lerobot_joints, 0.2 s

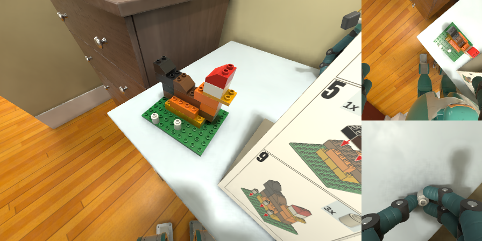R joints 80 82 -93 86 -81 59 -150, 464 -457 25, 0 0 -100, 98 -19 0, 5, tips 0 -13 145, 12 10 147, -12 9 147. L joints 109 60 -49 114 -62 111 -4, 348 132 389, 0 0 -100, 0 -100 0, 126, tips 0 75 145, 12 -74 147, -12 -74 147. Torso joints 466. Base. Head -4 54. Camera 180 -5 224, 59 -4 -81, -7 -100 0
{"right_j1.pos": 79.6, "right_j2.pos": 82.0, "right_j3.pos": -93.4, "right_j4.pos": 86.3, "right_j5.pos": -81.4, "right_j6.pos": 59.4, "right_j7.pos": -149.9, "right_grip.pos": 4, "right_thumb_x.pos": 0.0, "right_thumb_y.pos": -13.0, "right_thumb_z.pos": 145.2, "right_index_x.pos": 11.5, "right_index_y.pos": 9.9, "right_index_z.pos": 146.6, "right_middle_x.pos": -11.5, "right_middle_y.pos": 9.1, "right_middle_z.pos": 146.6, "left_j1.pos": 108.6, "left_j2.pos": 60.3, "left_j3.pos": -49.1, "left_j4.pos": 113.6, "left_j5.pos": -61.5, "left_j6.pos": 111.5, "left_j7.pos": -3.8, "left_grip.pos": 100, "left_thumb_x.pos": 0.0, "left_thumb_y.pos": 75.1, "left_thumb_z.pos": 145.4, "left_index_x.pos": 11.5, "left_index_y.pos": -74.0, "left_index_z.pos": 146.5, "left_middle_x.pos": -11.5, "left_middle_y.pos": -74.1, "left_middle_z.pos": 146.5, "t1.pos": 465.5, "forward.pos": 0.0, "left.pos": 0.0, "turn_left.pos": 0.0, "pan.pos": -3.8, "tilt.pos": 54.1}

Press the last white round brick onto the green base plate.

{"right_j1.pos": 80.3, "right_j2.pos": 82.8, "right_j3.pos": -93.0, "right_j4.pos": 87.1, "right_j5.pos": -81.3, "right_j6.pos": 60.4, "right_j7.pos": -149.8, "right_grip.pos": 0, "right_thumb_x.pos": 0.0, "right_thumb_y.pos": -5.0, "right_thumb_z.pos": 142.2, "right_index_x.pos": 11.5, "right_index_y.pos": 4.0, "right_index_z.pos": 144.5, "right_middle_x.pos": -11.5, "right_middle_y.pos": 3.3, "right_middle_z.pos": 144.7, "left_j1.pos": 108.6, "left_j2.pos": 60.3, "left_j3.pos": -49.1, "left_j4.pos": 113.6, "left_j5.pos": -61.5, "left_j6.pos": 111.5, "left_j7.pos": -3.8, "left_grip.pos": 100, "left_thumb_x.pos": 0.0, "left_thumb_y.pos": 75.1, "left_thumb_z.pos": 145.4, "left_index_x.pos": 11.5, "left_index_y.pos": -74.0, "left_index_z.pos": 146.5, "left_middle_x.pos": -11.5, "left_middle_y.pos": -74.1, "left_middle_z.pos": 146.5, "t1.pos": 465.5, "forward.pos": 0.0, "left.pos": 0.1, "turn_left.pos": 0.0, "pan.pos": -3.9, "tilt.pos": 54.0}
